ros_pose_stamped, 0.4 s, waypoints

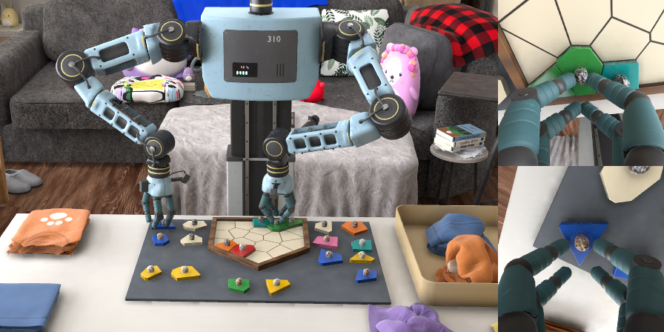R 232 -280 835, 3 -6 -100, 84 54 0, 24, tips 19 -20 131, 19 21 131, -19 19 131, -19 -19 131. L 208 52 841, -7 2 -100, -16 -99 -1, 8, tips 19 12 130, 19 -12 130, -19 -5 128, -19 6 128. Base. Camera 2037 27 1755, -92 -3 -39, -3 100 0
right_pose: {position: {x: 0.2321, y: -0.2796, z: 0.8350}, orientation: {x: 0.479, y: 0.877, z: -0.018, w: 0.030}}
right_gripper: {position: 0.0242}
right_thumb: {thumb_x: 0.0186, thumb_y: -0.0197, thumb_z: 0.1313}
right_index: {index_x: 0.0186, index_y: 0.0207, index_z: 0.1308}
right_middle: {middle_x: -0.0186, middle_y: 0.0195, middle_z: 0.1308}
right_ring: {ring_x: -0.0186, ring_y: -0.0195, ring_z: 0.1308}
left_pose: {position: {x: 0.2084, y: 0.0522, z: 0.8407}, orientation: {x: -0.996, y: 0.078, z: 0.034, w: 0.008}}
left_gripper: {position: 0.0082}
left_thumb: {thumb_x: 0.0188, thumb_y: 0.0124, thumb_z: 0.1302}
left_index: {index_x: 0.0186, index_y: -0.0120, index_z: 0.1305}
left_middle: {middle_x: -0.0186, middle_y: -0.0055, middle_z: 0.1280}
left_ring: {ring_x: -0.0186, ring_y: 0.0062, ring_z: 0.1280}
base: {forward: 0.0000, left: 0.0000, turn_left: 0.000}

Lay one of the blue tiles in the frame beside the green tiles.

right_pose: {position: {x: 0.2321, y: -0.2796, z: 0.8330}, orientation: {x: 0.479, y: 0.877, z: -0.019, w: 0.030}}
right_gripper: {position: 0.0107}
right_thumb: {thumb_x: 0.0186, thumb_y: -0.0127, thumb_z: 0.1313}
right_index: {index_x: 0.0186, index_y: 0.0151, index_z: 0.1309}
right_middle: {middle_x: -0.0186, middle_y: 0.0155, middle_z: 0.1308}
right_ring: {ring_x: -0.0186, ring_y: -0.0155, ring_z: 0.1308}
left_pose: {position: {x: 0.2080, y: 0.0535, z: 0.8393}, orientation: {x: -0.996, y: 0.078, z: 0.034, w: 0.008}}
left_gripper: {position: 0.0106}
left_thumb: {thumb_x: 0.0188, thumb_y: 0.0145, thumb_z: 0.1303}
left_index: {index_x: 0.0186, index_y: -0.0141, index_z: 0.1305}
left_middle: {middle_x: -0.0186, middle_y: -0.0076, middle_z: 0.1280}
left_ring: {ring_x: -0.0186, ring_y: 0.0084, ring_z: 0.1281}
base: {forward: 0.0006, left: -0.0005, turn_left: -0.001}
